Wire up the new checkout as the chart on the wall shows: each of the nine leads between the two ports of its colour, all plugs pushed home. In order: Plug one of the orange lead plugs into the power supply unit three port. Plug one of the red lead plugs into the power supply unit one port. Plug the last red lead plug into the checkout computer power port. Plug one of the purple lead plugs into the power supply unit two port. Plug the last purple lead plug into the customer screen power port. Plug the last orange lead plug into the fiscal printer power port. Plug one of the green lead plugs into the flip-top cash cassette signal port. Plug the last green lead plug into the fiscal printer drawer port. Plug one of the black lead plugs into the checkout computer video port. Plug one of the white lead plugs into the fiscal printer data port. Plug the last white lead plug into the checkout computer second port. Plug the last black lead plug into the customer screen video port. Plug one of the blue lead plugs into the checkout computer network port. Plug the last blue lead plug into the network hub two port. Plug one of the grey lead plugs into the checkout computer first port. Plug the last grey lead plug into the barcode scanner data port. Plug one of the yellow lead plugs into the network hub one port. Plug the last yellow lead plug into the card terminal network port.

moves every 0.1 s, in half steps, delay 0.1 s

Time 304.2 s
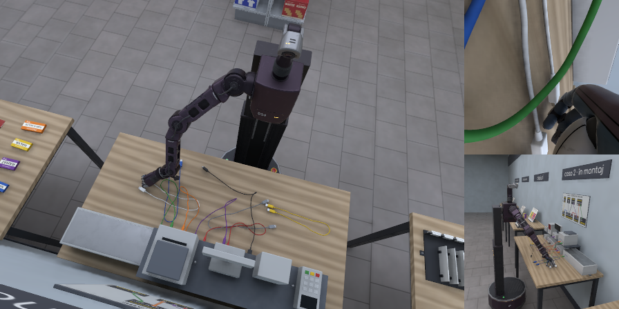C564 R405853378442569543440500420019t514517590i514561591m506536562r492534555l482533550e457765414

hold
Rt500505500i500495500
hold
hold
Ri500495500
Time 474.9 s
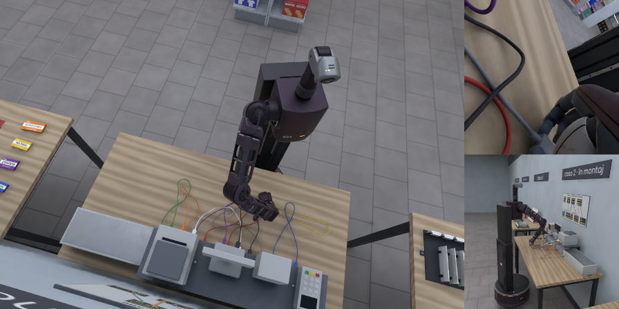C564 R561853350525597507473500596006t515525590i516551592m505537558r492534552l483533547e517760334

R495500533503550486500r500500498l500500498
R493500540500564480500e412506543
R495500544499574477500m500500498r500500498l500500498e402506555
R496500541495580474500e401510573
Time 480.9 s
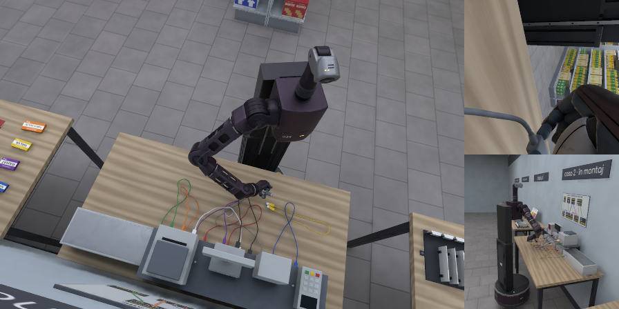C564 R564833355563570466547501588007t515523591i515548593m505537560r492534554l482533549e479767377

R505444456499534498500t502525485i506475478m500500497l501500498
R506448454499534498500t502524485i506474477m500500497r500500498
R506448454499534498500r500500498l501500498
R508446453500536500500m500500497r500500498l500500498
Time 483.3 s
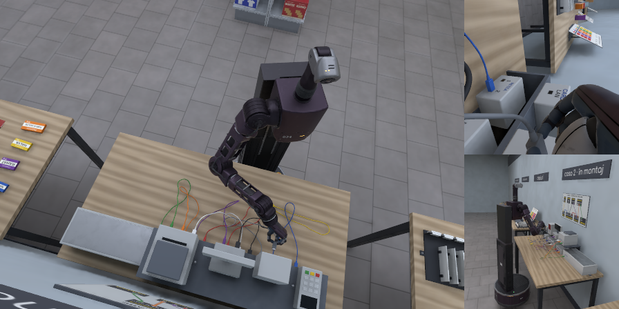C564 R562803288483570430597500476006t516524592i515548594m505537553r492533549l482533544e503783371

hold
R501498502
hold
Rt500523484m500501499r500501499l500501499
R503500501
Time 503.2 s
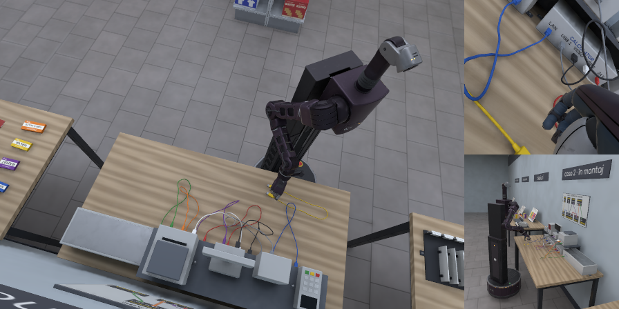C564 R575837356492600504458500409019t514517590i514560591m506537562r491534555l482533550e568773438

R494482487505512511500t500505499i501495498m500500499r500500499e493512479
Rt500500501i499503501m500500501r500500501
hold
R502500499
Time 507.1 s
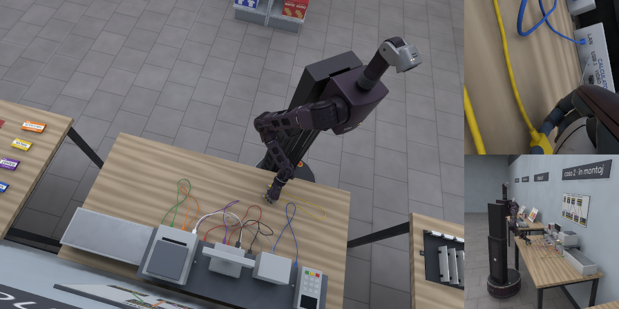C564 R566853355448586498502499400005t515526591i515549592m506537554r492534549l482534544e553774421

hold
R502500499500500500500
hold
R502500499500496509500t500503498i500496498
R503500501500488524500t500499500i500499500
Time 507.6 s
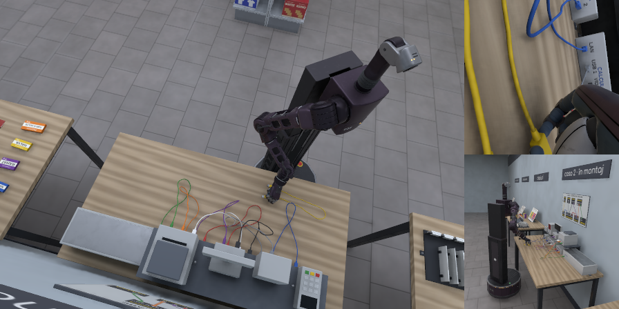C564 R566853355447585498504499400005t515526591i515549592m506537553r492535548l482535543e554774421

R505500502499488533500t500498500i500502500
R505500502500492535500
R504500500498498525500
R502500499499500513500
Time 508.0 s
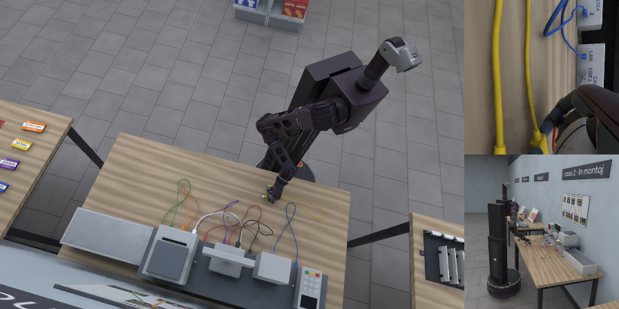C564 R566852355431572493510500401008t515524591i515551592m506537553r492535548l482535543e559778421

hold
hold
hold
hold
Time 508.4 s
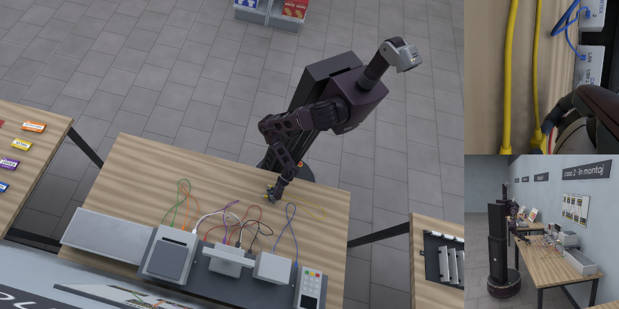C564 R565852355429570493510500400008t515524591i515551592m506537553r492535548l482535543e559778420

Rt500505500i500495500m500499509r500499508l501498507
hold
Rt500503500i500499500
Rt501509495i502492494m500501502r500501501l500500501
Rt502518489i504484488m500500498r500500498l500500498
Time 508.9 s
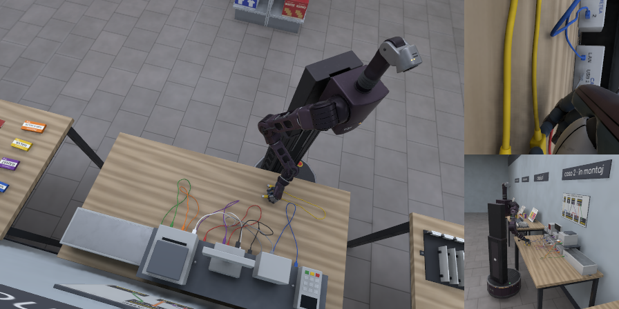C564 R565852355429570493510500400005t514526591i515550592m506536562r492534555l482532550e559778420

Rt503524484i505478483
Ri505479484m500500497r500500498l501500498
Rt503525483i505478483m500500497r500500498l501500498
R502496499500498500500t504525483r500500498
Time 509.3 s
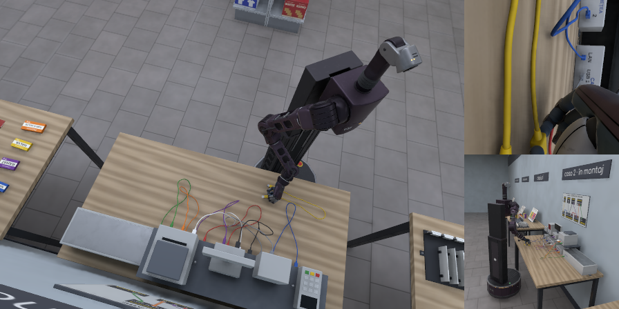C564 R565852355429570493510500400004t514527591i515550591m506536558r492534553l483533547e559778420

R505480502500490500500m500500497r500500498l500500498
R510460502500480500500
R514448503498472501500m500500497r500500498l500500498
R517446499499470503500
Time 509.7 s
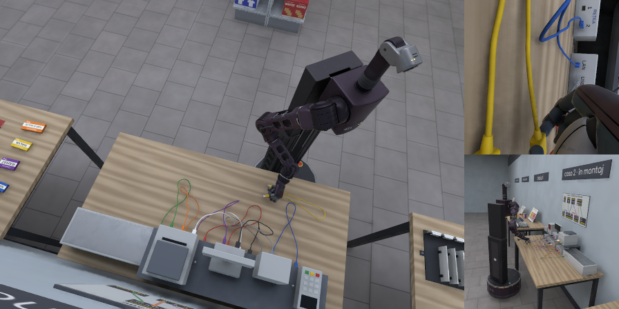C564 R567846355430570485522500402004t515527591i516550592m506536555r492534551l483533545e554773422

R520448491499468503500m500501498r500500498l500501498
R522450486499464503500e452462484
R525452483499462503500e450462476
R528454479499460503500m500501499r500501499l500501499
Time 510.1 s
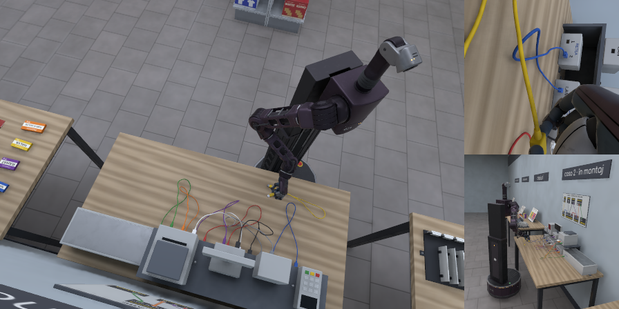C564 R572834352436568466547500412004t515527591i516550592m506537553r492534549l482534544e544766420

R529456477497460503500
R532456473497460503500
R536458467497460503500
R538462462495460504500r499501499l500501500
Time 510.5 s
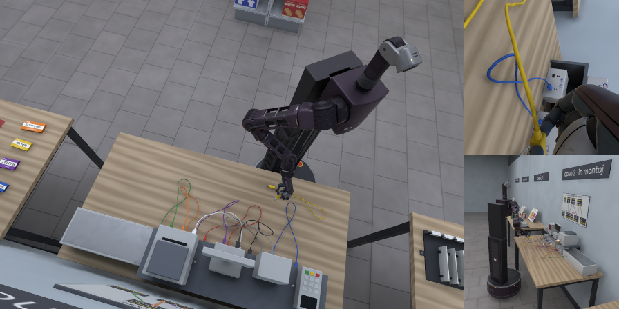C564 R577827347445566450567500426004t515527591i516550592m506538553r492534548l482534543e537760413

R541466458495460504500
R545468457495460504500
R547470453495462504500e479482431
R548474449496464502500
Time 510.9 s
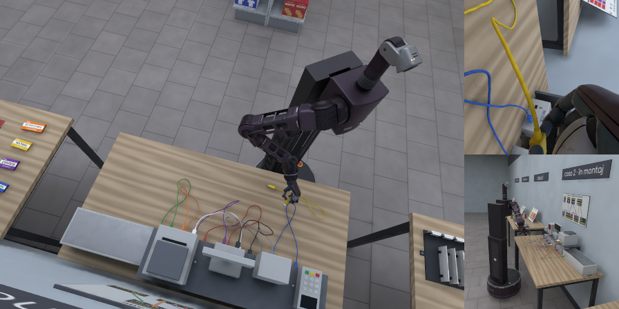C564 R586820338459563434585500447004t515527591i516550592m506538553r491535547l482535543e532756402

R547482443498466501500
R550490439500468500500
R552498434502472499500
R551502432504474498500
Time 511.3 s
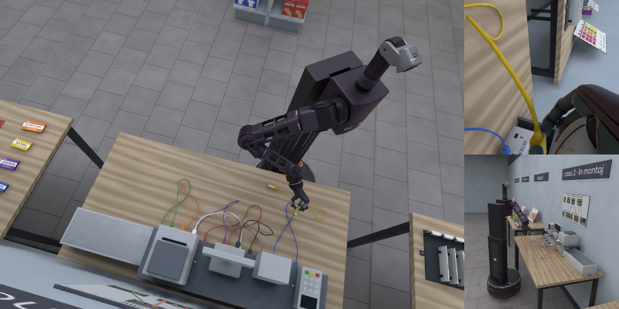C564 R596818326474562426594500466004t515527591i516550592m506538553r491535547l482535543e532756388

R549506431504478498500
R544510431504480498500
R540516431506486498500
R533522431506492498500
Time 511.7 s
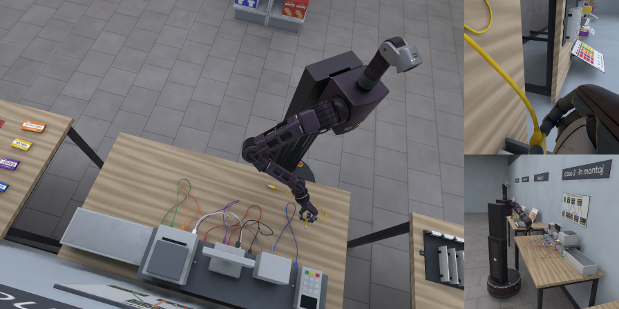C564 R605820312484564425598500479004t515527591i516550592m506538553r491535547l482535543e537759375

R529526431507496497500
R524530431508500499500
R520532430506502499500
R515532435504502500500
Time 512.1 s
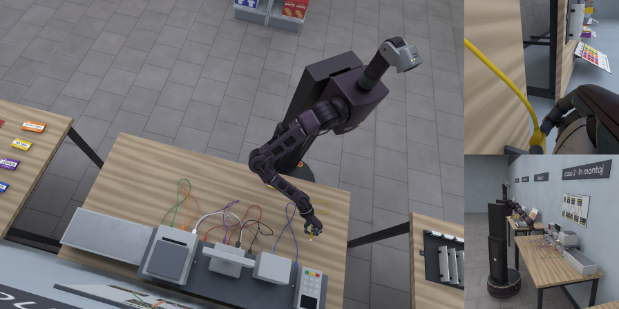C564 R610826298485568428598500480004t515527591i516550592m506538553r491535547l482535543e545764365

R511530439504502498500
R504530444504504498500
R497530447502504499500
R493530449500504500500
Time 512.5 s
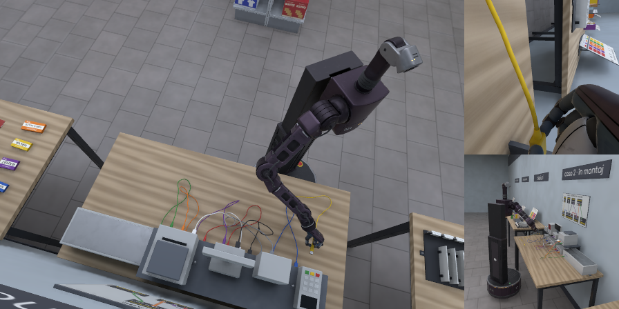C564 R610834285484569430597500478004t515527591i516550592m506538553r491535547l482535543e552767359

R493526453500504500500
R493522459500504500500
R496516471
R497510484500502500500
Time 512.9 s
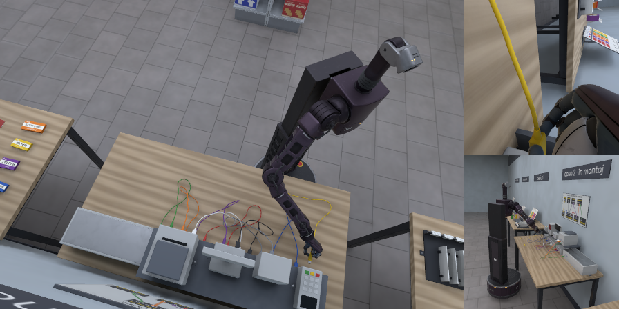C564 R609838277483569430597500476004t515527591i516550592m506538553r491535547l482535543e558769355

R499504494t503524481i505478484r500501499
hold
hold
hold
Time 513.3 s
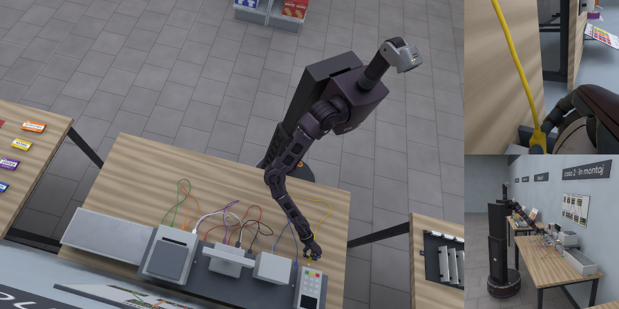C564 R609838276482570430597500475004t515527591i515550592m506538553r491536547l482535543e559770355

hold
hold
R500498504
hold
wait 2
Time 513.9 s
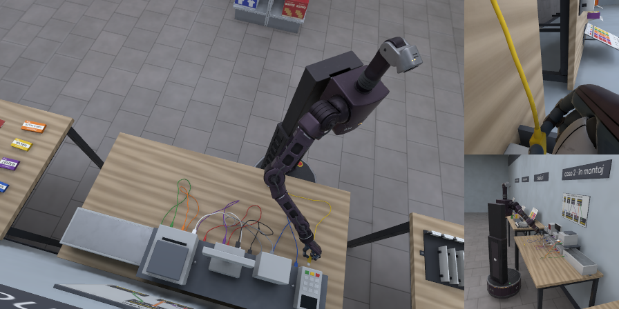C564 R608838277482570430597500475004t515527591i515550592m506538553r491536547l482535543e559770355

R500516496501500502500
R500532489500498504500
R499540483500498504500
R498538479500498504500
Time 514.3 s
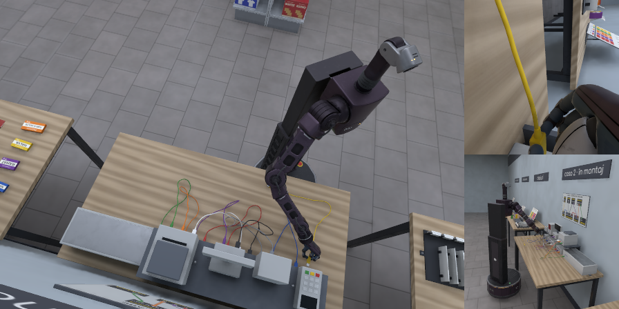C564 R608842275482569430597501476004t515527591i515550592m506538553r491536547l482535543e564772354

R494526476
R494512476501500502500
R497502482
R497500488
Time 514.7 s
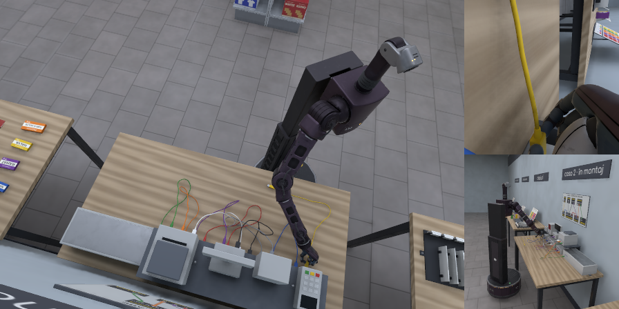C564 R607847270481569430597503476004t515527591i515550592m506538553r491536547l482535543e570773351

R499498492
R496498491
R494498487
R494498485
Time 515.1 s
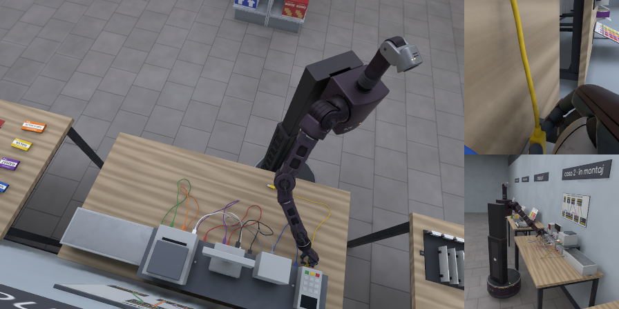C564 R607847270481569431597503476004t517527590i515550592m506538553r491536547l482535543e571773350

R491498484
Rt500523484i505477483
R489500485
hold
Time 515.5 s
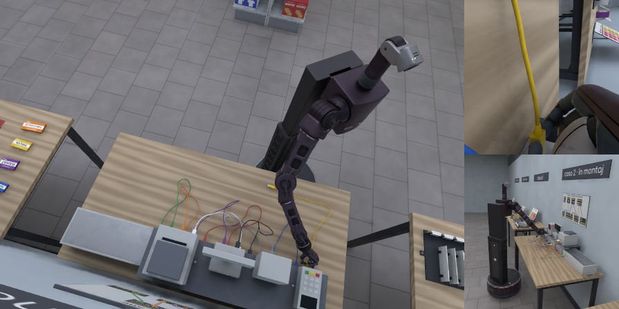C564 R607847269481569431597503477004t518528590i515551592m506538553r491536547l482535543e571773350

hold
R494498496
R498498505
Ri505476482
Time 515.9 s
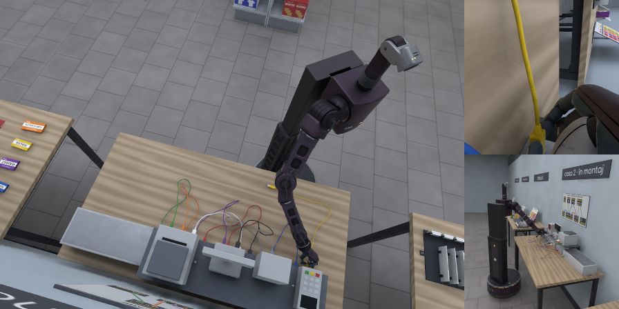C564 R607847269481569430597503476004t517528590i515550592m506538553r491536547l482535543e570773351

R499498498
R498496494
R496498491
R495498489
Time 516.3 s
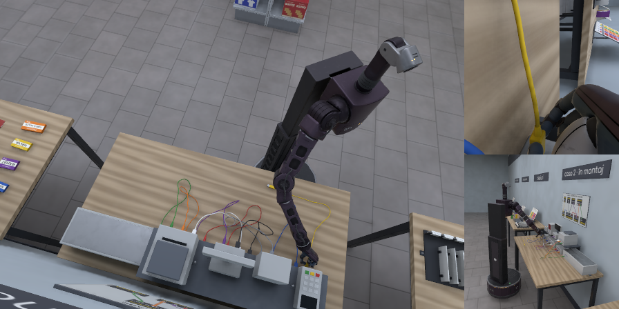C564 R607847270481569431597503476004t517528590i515550592m506538553r491536547l482535543e570772350

R493498488
R492498486
R491498484
R491498484
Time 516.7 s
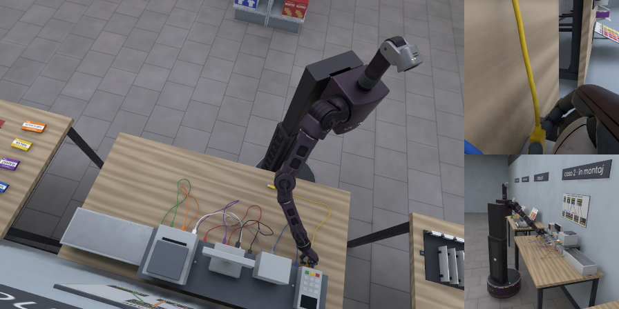C564 R607847269481570431597503477004t517528590i515550592m506538553r491536547l482535543e570772350

hold
Rt499522485i506476480
hold
hold
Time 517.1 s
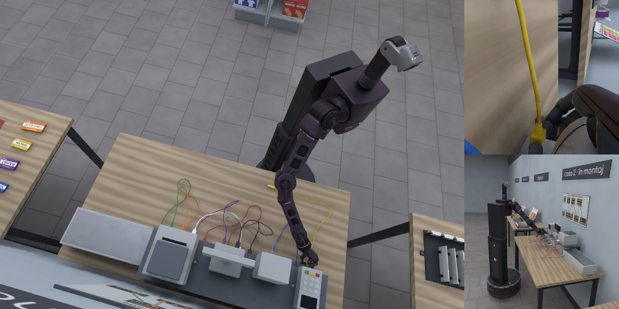C564 R607847269481569431597503477004t517528590i515550592m506538553r491536547l482535543e571772350

Ri506476481
hold
hold
R499500507
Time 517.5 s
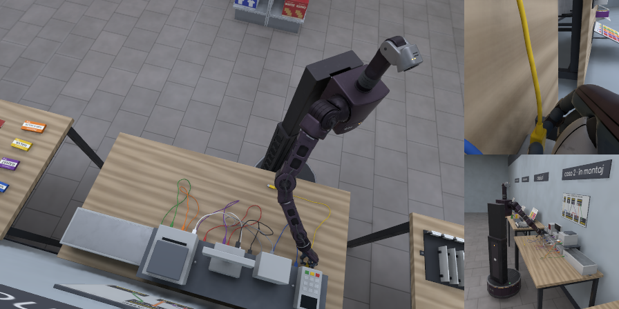C564 R607846269481569430597503477004t517528590i515550592m506538553r491536547l482535543e571772350

R506496524500502500500
R511486536499502498500
R514470538498502496500
R511458530
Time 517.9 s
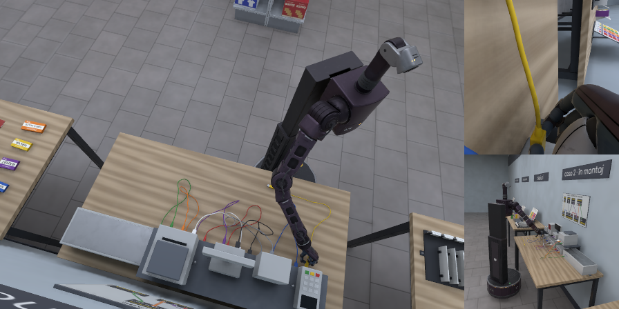C564 R607845273481569431597502475004t515527590i515550592m506538553r491536547l482535543e564772354

R508456518499500498500
R504472509499500498500
hold
hold
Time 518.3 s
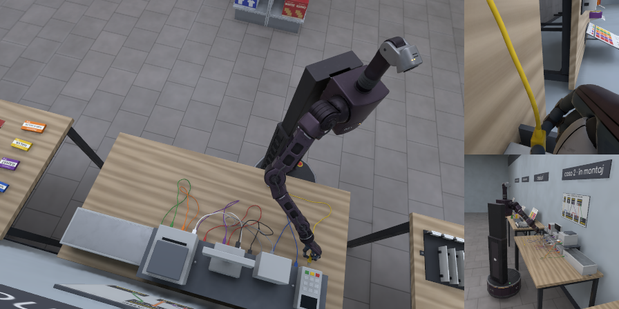C564 R608838276481569430597500475004t514527590i515550592m506538553r491536547l482535543e559770355

hold
R498514496497500499500
R496530491495500498500
R493542483494502496500
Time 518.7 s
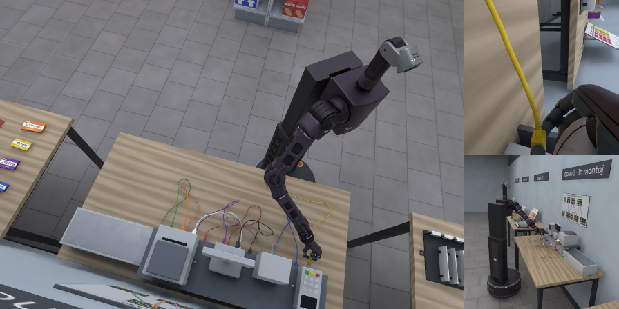C564 R608840276482569429597499475004t514527590i515550592m506538553r491536547l482535543e562772356

R491540480494502496500
R493528479
R495512478497500499500
R497502482t502523485i506476479
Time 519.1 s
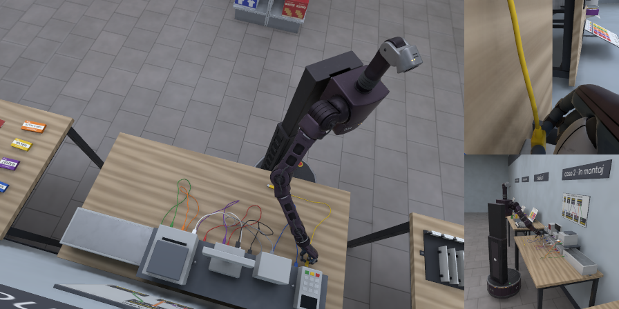C564 R607847271483567427597496474004t514527590i515550592m506538553r491536547l482535543e571777356

R497498488
R499498494
R497498493
R496498491
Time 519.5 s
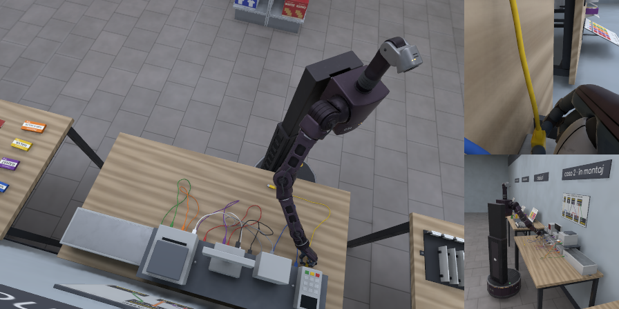C564 R606847269484567427597496474004t513527590i515550592m506538553r491536547l482535543e572777355

R495498489
R494498487
R492498486
hold
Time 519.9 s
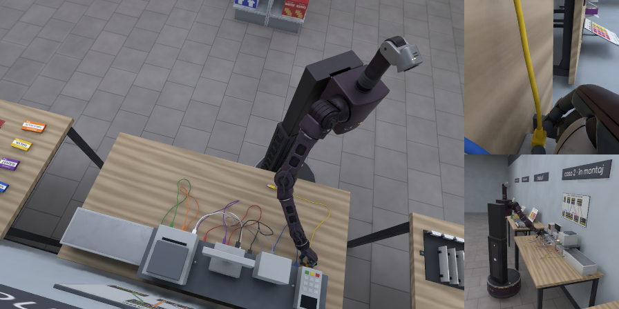C564 R606847269484567427597496475004t514527590i516550592m506538553r491536547l482535543e573777354

hold
R496500500
R497500508
hold
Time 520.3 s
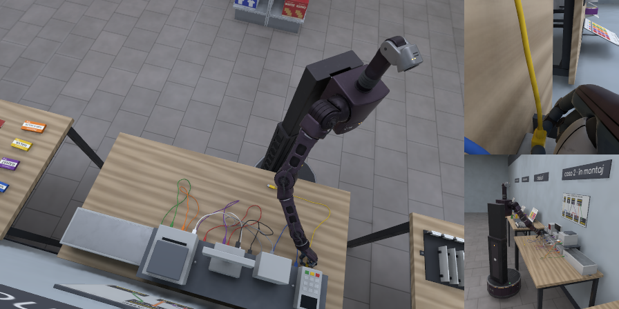C564 R606847269484566427597496474004t513527590i516550592m506538553r491536547l482535543e572777355

R498500501
R498498496
R497498493
R494498492
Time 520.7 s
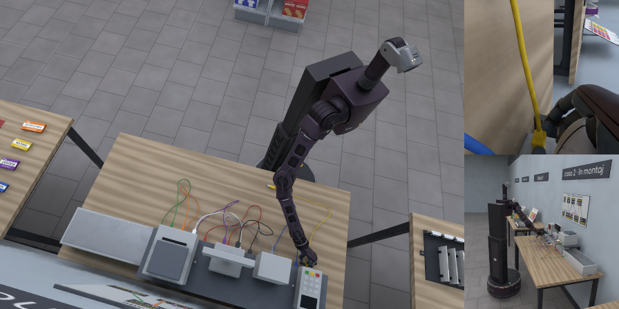C564 R606847269484567427597496475004t513527590i515550592m506538553r491536547l482535543e572777355

R493498490
R493498488
R490498487t504523485i505477481
hold
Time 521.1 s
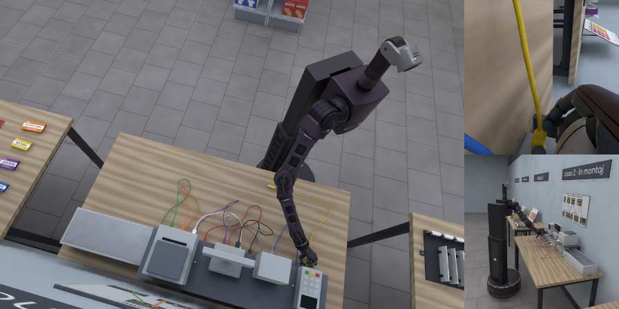C564 R606847269484566427597496475004t513527590i516550591m506538553r491536547l482535543e573776354

hold
hold
R497500503
R499500513
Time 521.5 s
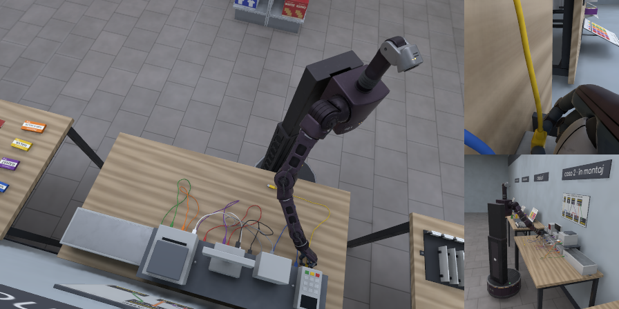C564 R606846268484566427597496475005t514527590i516550591m506538553r491536547l482535543e572776354

R502500514
R504498509
R503496501
R502498495
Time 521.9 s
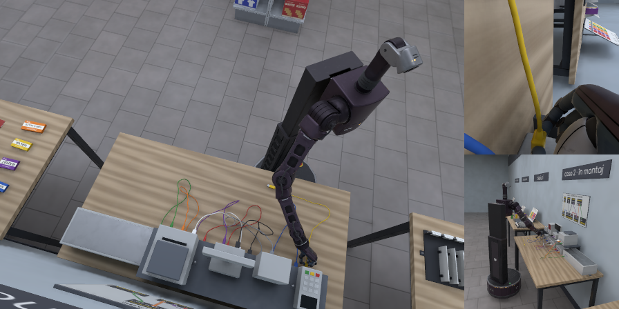C564 R606847270483566427597496474004t513527590i516550592m506538553r491536547l482535543e571777355

R501498493
R499498492
R497498488
R494498487
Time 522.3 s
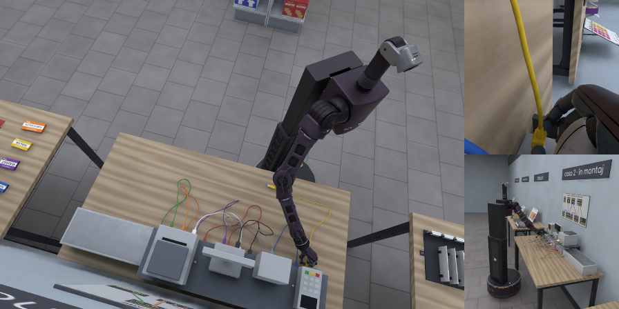C564 R606846269483567427597496474004t514527590i516550592m506538553r491536547l482535543e572777355

R494498485
R493500483
hold
hold
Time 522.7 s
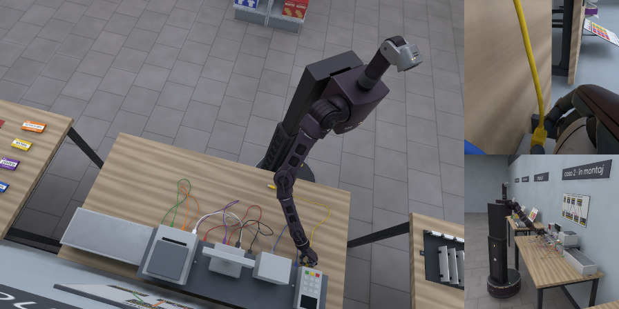C564 R606846269484567427597496475005t515527590i516550592m506538553r491536547l482535543e572776354

hold
hold
R496502500
R498502510
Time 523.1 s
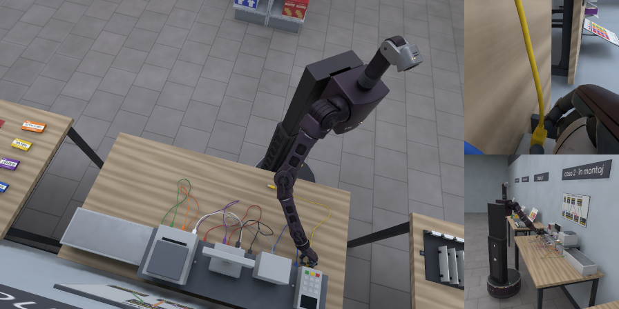C564 R606846269484566427597496475005t516527590i516550591m506538553r491536547l482535543e572776354

R504504509
R509502505
R506500499
R502498495
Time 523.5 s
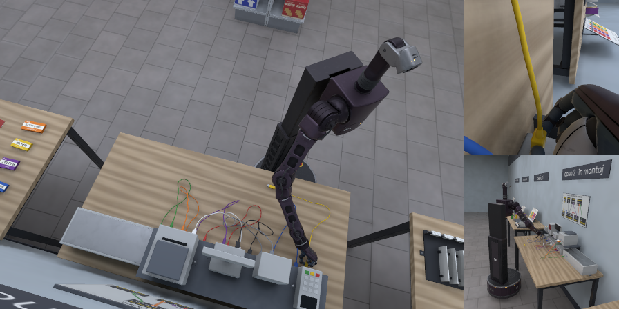C564 R606847270483567427597496474005t514527590i516550592m506538553r491536547l482535543e572777355

R499500494
R499500494
R499498494
R497498493
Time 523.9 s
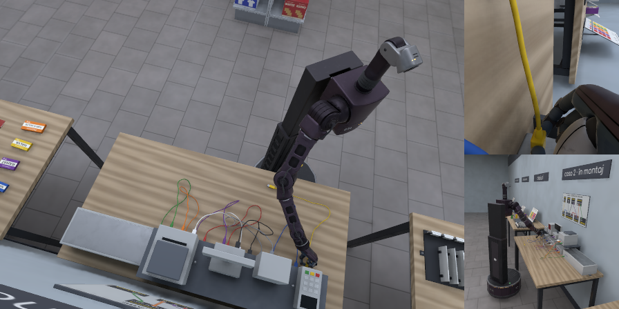C564 R606847269483566427597496474004t514527590i516550592m506538553r491536547l482535543e573777354

R496500491
R495500489
hold
hold
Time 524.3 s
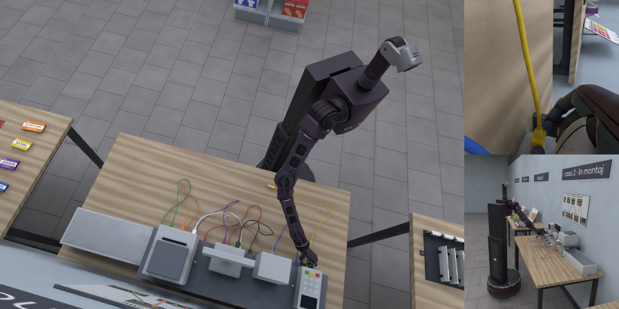C564 R606847268484566427597496474005t514527590i516550592m506538553r491536547l482535543e573776354

hold
R496500491
R495502489
R492502486
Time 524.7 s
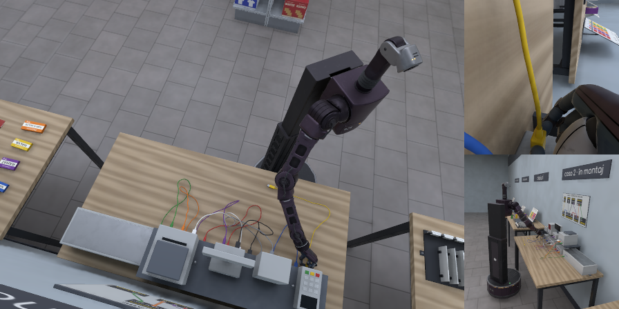C564 R606847268484566427597496475005t514527590i516550591m506538553r491536547l482535543e574776353

R493502483
R492502482
R491502480
R490500478t504524485i505477482
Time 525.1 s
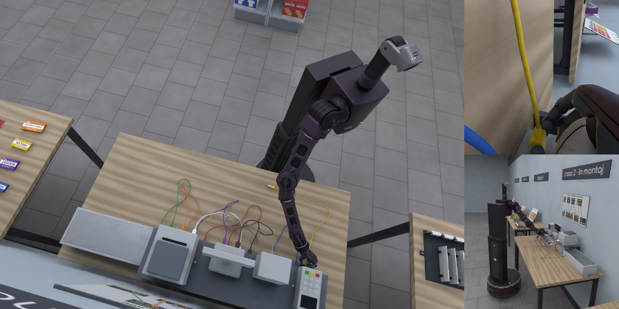C564 R606847266484566427597496475005t514527590i516550591m506538553r491536547l482535543e576776352

R491500480
hold
hold
hold
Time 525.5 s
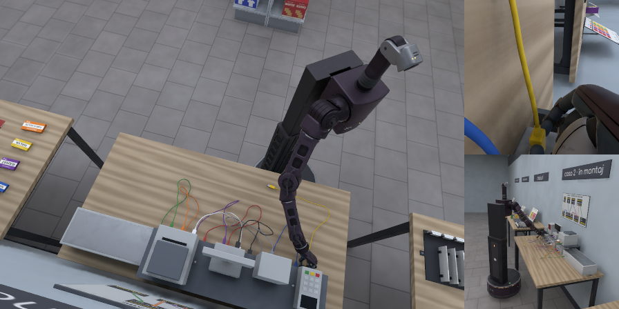C564 R606847266484566427597496475005t515527590i516550591m506538553r491536547l482535543e577776351

R498498496t501513494i502487493
R502498506t499500500i500499500
R503498507t500498500i500502500
Rt500495501i500504500
